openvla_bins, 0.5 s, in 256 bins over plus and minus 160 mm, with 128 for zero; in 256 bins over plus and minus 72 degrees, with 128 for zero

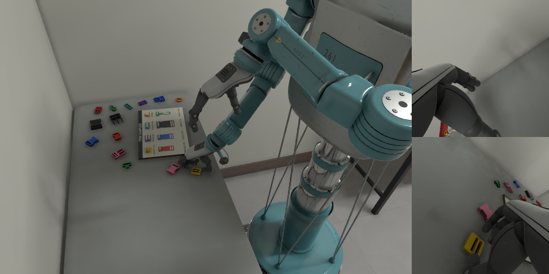R -38 123 1115, -2 74 67, -99 -13 11, 27, tips 16 17 107, 16 76 108, 6 44 74. L 24 -47 711, -2 74 67, 89 -30 35, 96, tips 15 12 123, 21 -106 124, 4 -106 125. Base. Camera 852, 2 -74 -67

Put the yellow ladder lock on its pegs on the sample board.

128 134 134 128 128 128 72 128 128 128 128 128 128 128 128 128 128 128 128 128 128 128 255 128 128 128 128 128 128 128 128 128 128 128 128
